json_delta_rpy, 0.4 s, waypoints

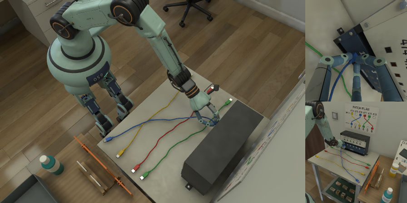R 684 142 79, 84 -1 -55, 25 -88 41, 13, tips 0 -19 146, 5 3 141, -15 11 146. Base. Camera 825 -349 1016, -38 35 -86, 74 67 -5

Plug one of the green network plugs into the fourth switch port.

{"arm": {"position": {"x": -20.3, "y": -17.1, "z": 17.1}, "rotation": {"roll": -0.2, "pitch": 0.7, "yaw": -13.1}, "grip": 0.21, "thumb": {"thumb_x": 0.0, "thumb_y": -4.0, "thumb_z": 1.0}, "index": {"index_x": 14.2, "index_y": 8.1, "index_z": 5.1}, "middle": {"middle_x": -5.1, "middle_y": 1.5, "middle_z": 1.0}}, "base": {"forward": 0.2, "left": 0.0, "turn_left": 0.0}}
